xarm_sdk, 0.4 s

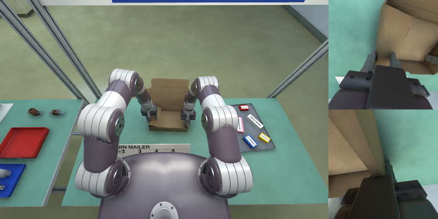R 415 -156 24, -37 1 -93, -2 -100 0, 14. L 446 83 79, -2 -12 -99, -3 -99 12, 42. Base. Head 0 58. Camera 9 1 888, 53 0 -85, 0 -100 0
right.set_servo_cartesian([414.6, -155.6, 23.6, -179.9, 21.5, -1.3])
right.set_gripper_position(128)
left.set_servo_cartesian([445.9, 82.9, 78.9, 172.9, 0.7, -1.6])
left.set_gripper_position(382)
base.move(0.0, 0.0, 0.0)
head.move(0.0, 58.1)

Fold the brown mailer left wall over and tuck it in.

right.set_servo_cartesian([412.4, -156.1, 19.0, -179.9, 23.6, -1.1])
right.set_gripper_position(113)
left.set_servo_cartesian([447.2, 81.3, 67.9, 172.8, 0.7, -1.5])
left.set_gripper_position(375)
head.move(0.0, 58.0)
